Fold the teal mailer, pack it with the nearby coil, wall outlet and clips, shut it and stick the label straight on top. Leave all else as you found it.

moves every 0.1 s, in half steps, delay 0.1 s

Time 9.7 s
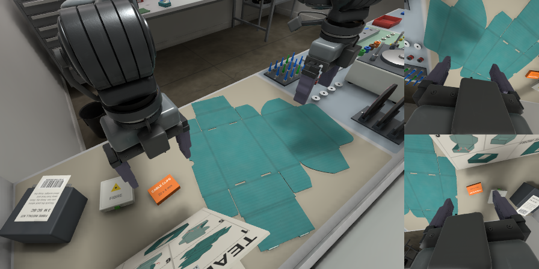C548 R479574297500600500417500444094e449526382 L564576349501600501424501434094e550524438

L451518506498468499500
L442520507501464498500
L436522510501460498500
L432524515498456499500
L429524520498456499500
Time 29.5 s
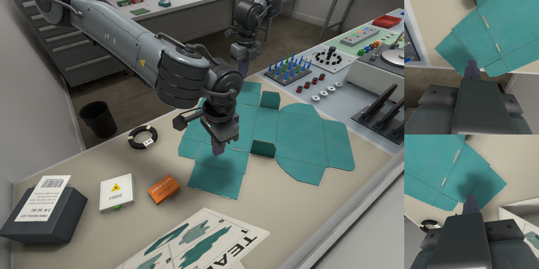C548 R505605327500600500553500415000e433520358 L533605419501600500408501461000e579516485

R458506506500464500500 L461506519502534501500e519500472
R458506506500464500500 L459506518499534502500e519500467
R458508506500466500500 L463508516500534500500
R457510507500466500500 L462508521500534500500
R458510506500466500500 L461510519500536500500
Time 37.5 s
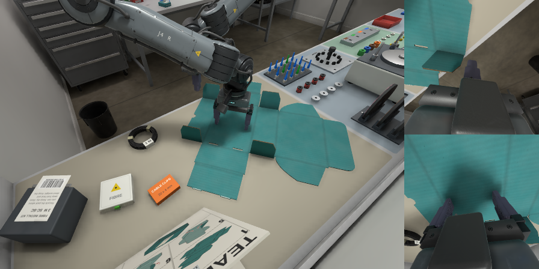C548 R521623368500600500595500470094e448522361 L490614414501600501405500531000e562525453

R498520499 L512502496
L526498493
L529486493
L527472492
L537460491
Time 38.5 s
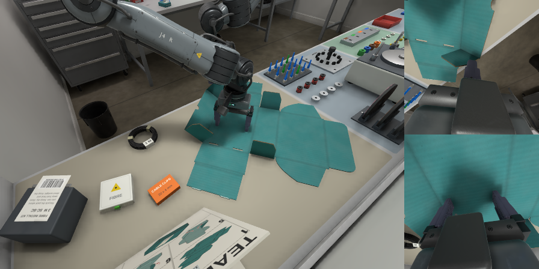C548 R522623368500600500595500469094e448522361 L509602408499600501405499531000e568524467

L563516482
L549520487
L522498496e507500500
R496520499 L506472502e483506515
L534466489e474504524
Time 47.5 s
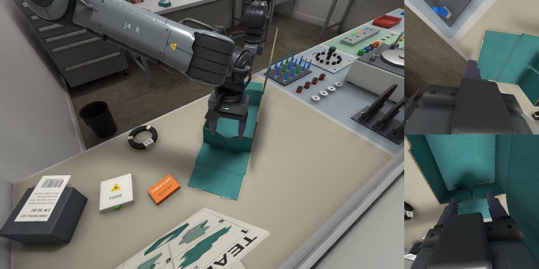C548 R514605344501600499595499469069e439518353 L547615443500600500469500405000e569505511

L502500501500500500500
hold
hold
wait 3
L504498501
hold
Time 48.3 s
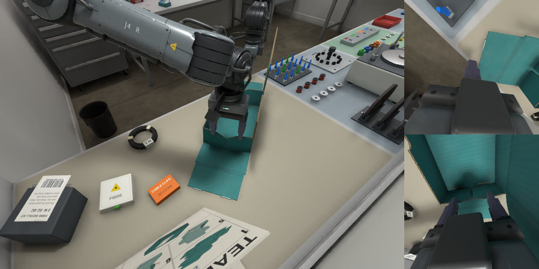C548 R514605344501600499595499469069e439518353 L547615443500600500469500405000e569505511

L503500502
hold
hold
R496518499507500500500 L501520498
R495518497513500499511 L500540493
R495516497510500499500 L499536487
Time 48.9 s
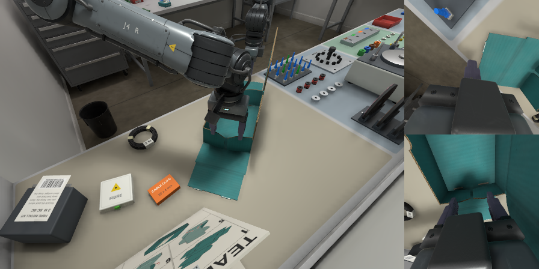C548 R514605343502600504595499469069e439518352 L547620443500600500469500405000e567507509

L498520489
L497508491
L498500489
L498488489493500503500
R497520508 L498476489484500506500e519482518
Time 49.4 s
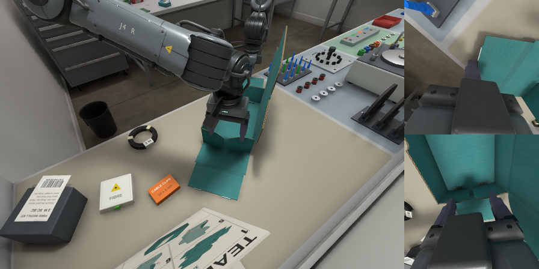C548 R514605342503600505595499469079e439518352 L546622439499600499468498405000e566509507

R498520511498500503500 L496464481476500508500
R498518511494500506500 L493454471470500509500
R496516509494500506500 L490446464469500511500
R496514507494500506500 L487444458470500509519
R496514507 L486448452478500504500
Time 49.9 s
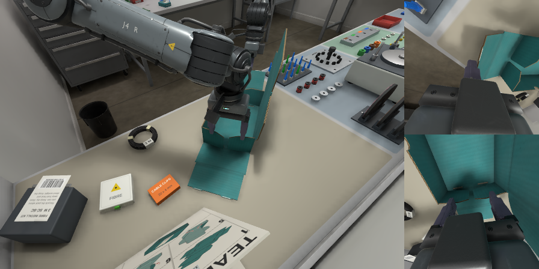C548 R515605343501600499595499469080e439518353 L543609432491596473470472409000e572501514

L484454448486500500538
L484464451492500497500
L485472454497498493540
L485480454497498491540
L485488454496498488540
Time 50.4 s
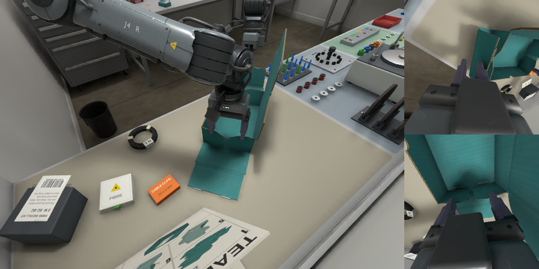C548 R515605343501600499595499469080e439518353 L539599418495594466469466411039e568504513

L485498454496498488537
R497514505503500502492 L483506450496498488500
L483514443496498485500
L481522439495498482500
R497514505501500503500 L482530445495498482500e463542437
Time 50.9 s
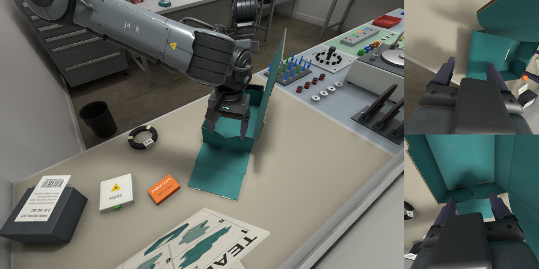C548 R515605343501600500595499469080e439518353 L535601403509592461467466412076e557515501

L486534457498496482477e465536438
L494534469509494475500
L496528478523492469500
L496514488519494479500
L498504499507498493500
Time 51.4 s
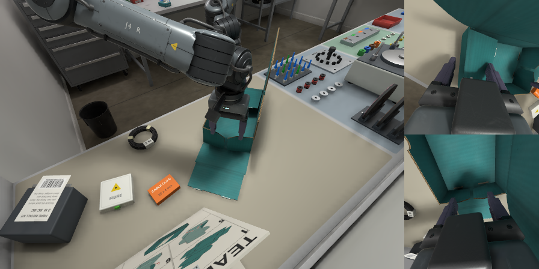C548 R514605343500600499595499469072e439518353 L532608394530590469465480408058e545524481

L504504508
hold
hold
hold
L510522507512496489486
L515540510520492477476
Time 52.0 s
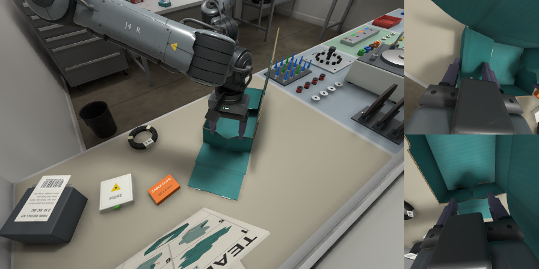C548 R514605343500600499595499468072e439518353 L532609395531590471465482408054e543525478

L512542508520494477500
L508536513516496484460
L506524516510498492463
L504516515
L504508515
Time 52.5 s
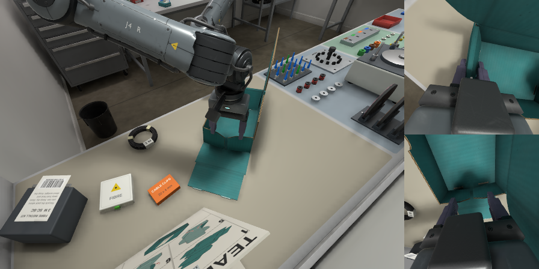C548 R515605344500600499595499469071e439518353 L535616397545588482468497405025e537526470

L506498513
L505496511
hold
hold
hold
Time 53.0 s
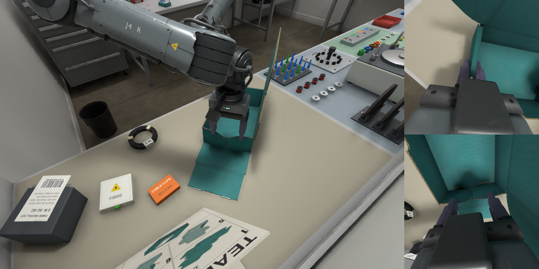C548 R515605343501600499595499468072e439519353 L535615398545588484468499405014e537526470

hold
L501498503
L499494504
L499494504
L500496500
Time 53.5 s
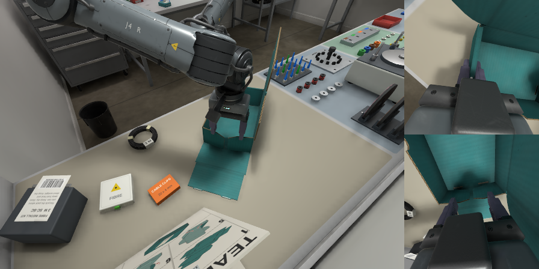C548 R515605344500600499595499469072e440518353 L535614398546588486468501405013e537526470

L500498500497500501500
hold
hold
R494514506502500501497 L500518500497500501506e505500496
R494516506 L500536500e501500491
R493516503 L500536500500500500506e495502489
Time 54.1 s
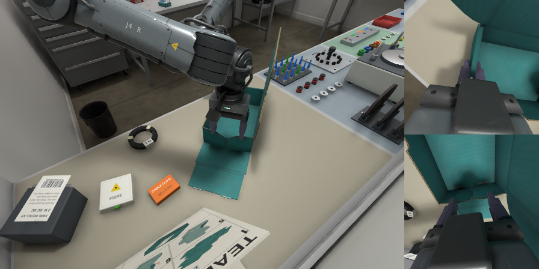C548 R515605344501600500595499469071e439518353 L535616399545588485469500405013e537525469

R493516503501500503497 L500542500
L500544500500502500506
R493514503502500501497 L501534498498500499512
L501528498
R494514501500500500497 L503528499
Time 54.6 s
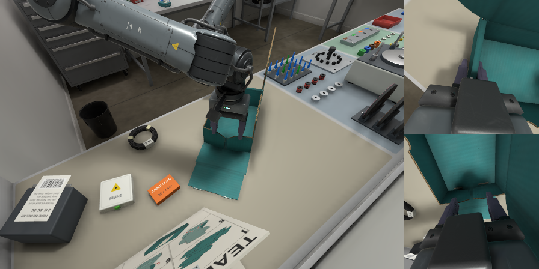C548 R515605344500600500595500469066e440518353 L535620399543589485469499405026e537526469

L506528499
R493514500500500500497 L507528500
hold
R493514500500500500497
hold
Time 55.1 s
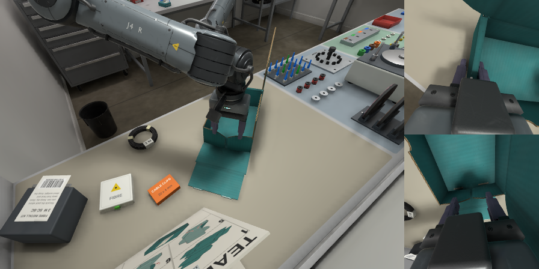C548 R515605344500600500595500469064e440518353 L534621398540590485468498405026e537526470

R493514500499500502496
hold
hold
R492480502502500501511 L510504499
R491452499502502501460e497506515 L512486501500498486474
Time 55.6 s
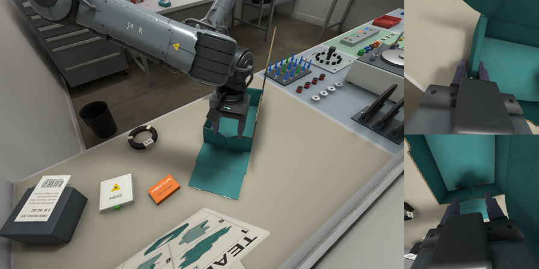C548 R514604344500600500595500469060e439519353 L534620398541590485468499405026e537526470

R492460480500516500460 L512486501
R487484465500530500460
R482498459500536500460
R483500457500538500460 L498500499
R484500458500536500460
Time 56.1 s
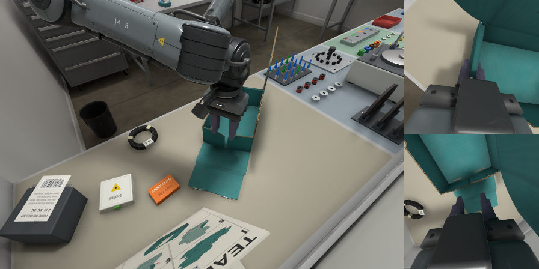C548 R511598335500600500583500445029e438519355 L535619398545588485469500405013e537526469

R484498458500536500500
R482500459500540500500 L508500498500504500500
R482500459499544502500 L515500496500508500500
R481500461499544502500 L519502496500508500500
R481500463500544500500 L521502494500508500500
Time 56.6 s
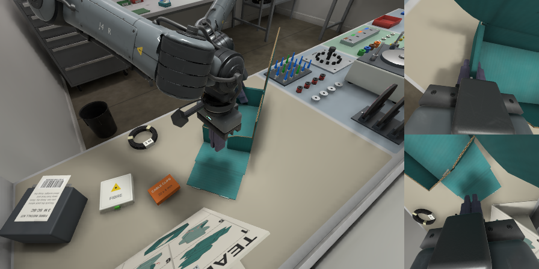C548 R506598324500600500556500417000e437519355 L538618398545588483464500407013e540526470

R478500464500544500500 L519502493501508498500
R478502464500544500500 L518502495501508498500
R476506464500544500500 L518500495500508500500
R477512466500544500500 L518500495500508500500
R479518469500544500500 L518502495500506500500
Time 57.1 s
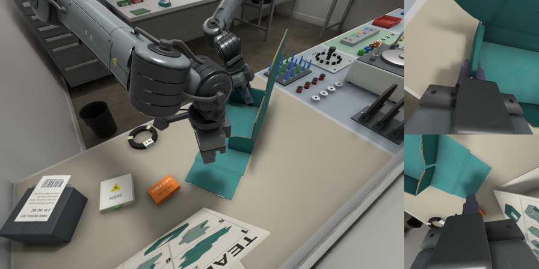C548 R499599314500600500515500401000e436519356 L543618396543588480457500410013e544526472

R482524473500544500500 L519502493500508500500
R486532478499544502500 L519500493499508497500
R488538482497544501500 L518500495499508497500
R487540487498546499500 L518500495500508500500e522500503
R488542489500544500500 L519502493500508500500e525500502
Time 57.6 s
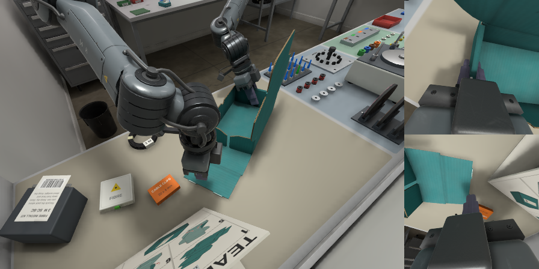C548 R495608308500600500472500404000e436520357 L548618394542588476451500413013e550526474

R491542492500544500500 L520500492500508500500
R491538492498542499500 L517500492501506498500
R493524496498524499500 L509500497
R497508498500508500500 L503502499500502500500
hold
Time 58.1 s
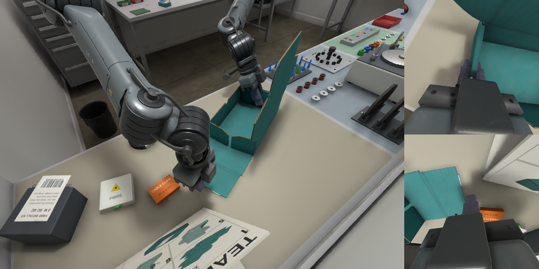C548 R493616306500600500446500416000e438521358 L551619393540588475446500416013e553525475

L500500500
hold
hold
L498500499
L497502498
hold
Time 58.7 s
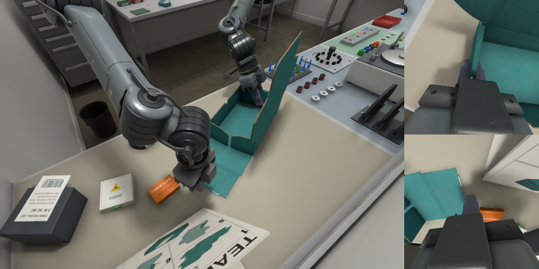C548 R493616307500600500446500416000e438521358 L551619393540588475446500416013e553525474

hold
R501520503 L499500502494500501500
R500540507 L501500503491500503500
R502536511 L502502504493500503500
R505520511 L502502501
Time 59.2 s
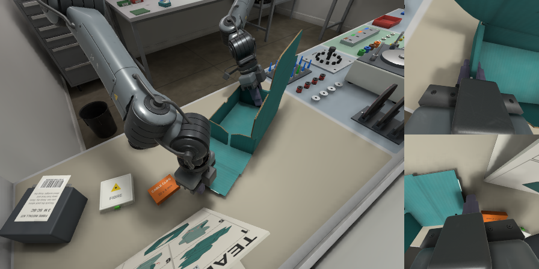C548 R494622308500600501446500416000e439521358 L551619393538588471446496416013e554525477

R508508510
R508500513 L500500500498500499500
R507488514505500496500
R507476512513500492500
R512466518521500487500 L499502497501500498500
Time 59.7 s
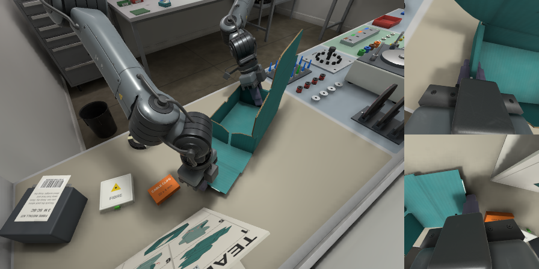C548 R495620310503600505446505416000e440521359 L551619393538588472447496416013e554525477

R517458526526500483500 L499502497502500497500
R520452535528500483500 L499500494502500497500
R524448540528500483519 L497502493502502497500
R529450546519500486500
R531454547509500489538
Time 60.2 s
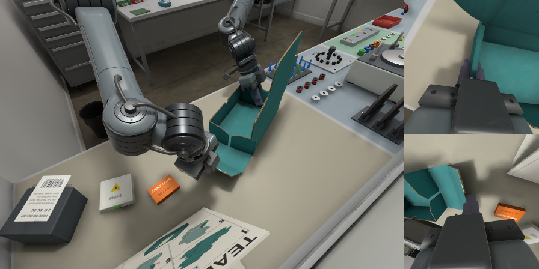C548 R501606319517595526449531420000e446522361 L551619393540588475447501415013e553525475

R527464547504500491500
R526472541498502492540
R526480541497502491536e502514554
R527486542495502489540
R529496543493502488527
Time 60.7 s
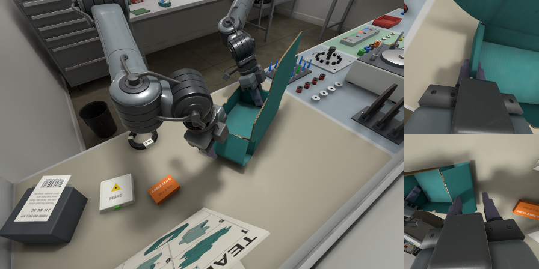C548 R508599331526594524451534420064e447526374 L551619393540588475446500416013e553525475

R531506544493502488500
R533514551492502487500 L498500499
R537520556491504484500
R532528550491504484500
R525534538487504487477
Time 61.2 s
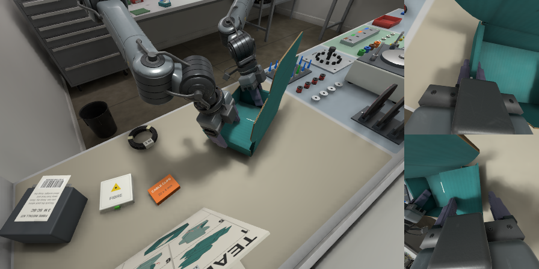C548 R518603344539591516453534419076e439527389 L551619393540588474446500416013e553525475

R518534527475506491500
R514528519463508497500
R505516511471506500500
hold
hold
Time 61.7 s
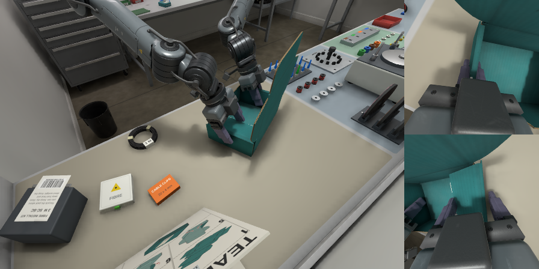C548 R521608349543590495450519415076e428525396 L551619393540588475446500416013e553525475

hold
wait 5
L503500499
hold
hold
hold
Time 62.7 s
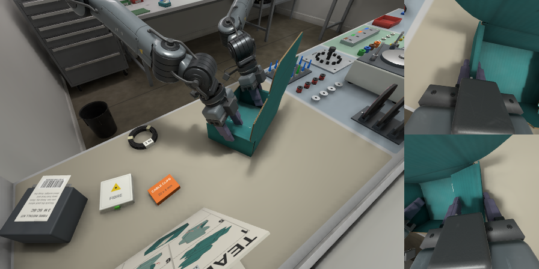C548 R521609349543590495450519415054e428525396 L551619393540588474446500416013e553525475

R503520495486504500486
R505538489471506500476
R499544487470506502500
R494536487476504503460
R492522487486502503460
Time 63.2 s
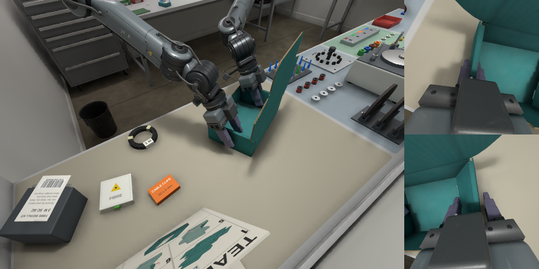C548 R521617346541588476447502415042e427525395 L551619393540588474446500416013e553525475

R491508484494502501460
R492494487500502500490
R494486494499500502490
R502486501499500502493
R502492501500500500491
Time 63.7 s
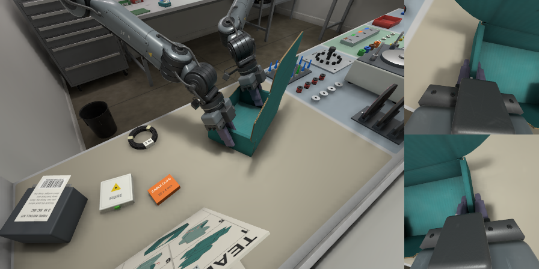C548 R520616345541588474446500416021e426525394 L551619393540588474446500416013e553525475

R501498498500500500479
hold
R500500500
hold
hold
hold
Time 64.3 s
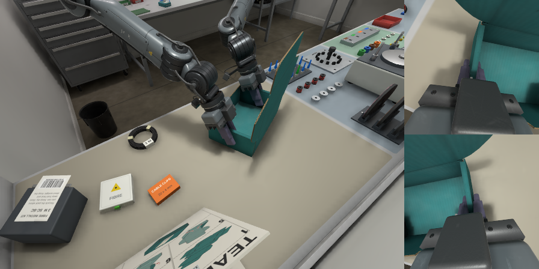C548 R520615344541588474446500416013e426525394 L551619393540588474446500416013e553525475

hold
hold
hold
R500514500500500500506
R500528500
R500538500
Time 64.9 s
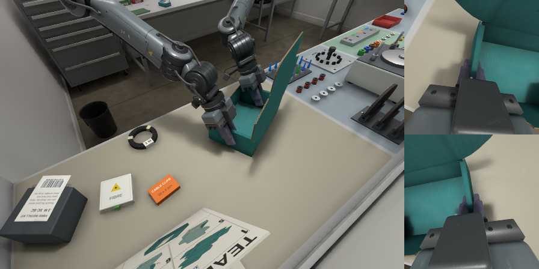C548 R520615344541588474446500416013e426525394 L551619393540588474446500416013e553525475

R499546502
R497542501500500500506
R497538501500500500512
R496532502
R499532502
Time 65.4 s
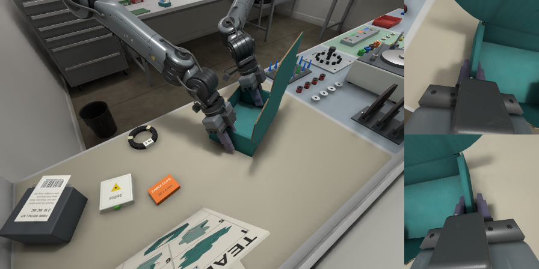C548 R520620344540588475446500416026e428525393 L551619393540588474446500416013e553525475

R499532502
R500534500
hold
hold
R503506499 L499502502500500500513
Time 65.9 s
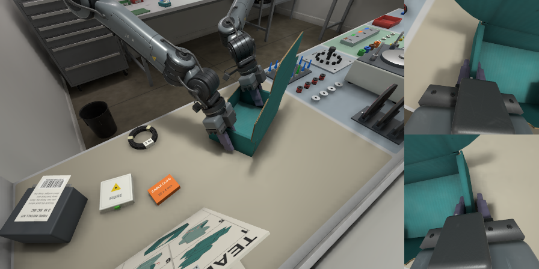C548 R520620344538589476446500416026e429526393 L551619393540588474446500416013e553525475

R503484499 L499506502
R503482499 L497514501
R501490498 L497522501
L499528502
L502524501
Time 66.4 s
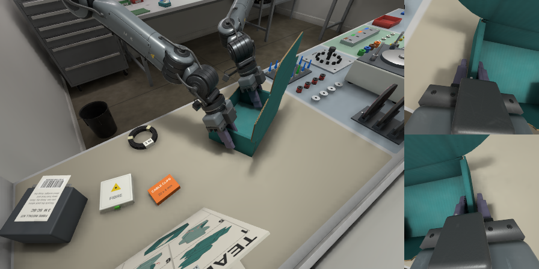C548 R520618344541588474446500416026e427525394 L551620393539589475446500416026e552525474

L503526502
L503528502
L504530501
L506530502
L506530502
